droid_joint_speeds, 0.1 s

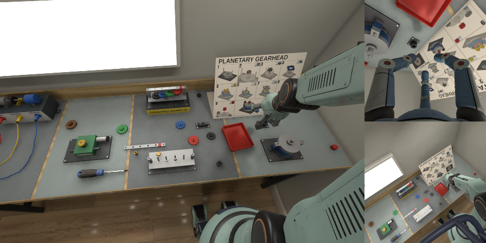R joints 21 1 137 -3 7 -26, 377 -166 188, 41 -22 -89, 91 20 37, 43, tips 0 -30 147, 25 15 147, -25 15 147. Torso joints 267. Base. Head -6 58. Camera 42 203 700, 53 -5 -85, -10 -99 0

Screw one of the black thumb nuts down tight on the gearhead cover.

[-0.52, 0.15, -0.20, -0.02, -0.07, 0.23, 0.79, 0.000, 0.029, -0.020, -0.052, -0.028, -0.029, 0.046, -0.028, -0.029, 0.000, 0.000, 0.000, 0.00, 0.00, 0.00]
